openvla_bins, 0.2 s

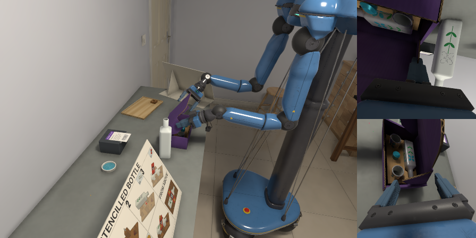R 43 -89 1390, -62 77 -17, -74 -64 -22, 88. L 3 30 1178, -90 29 34, -15 52 -84, 2. Base. Camera 773, 5 -86 -51

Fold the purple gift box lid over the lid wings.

116 143 124 125 128 127 130 128 128 128 128 128 128 0 128 128 128
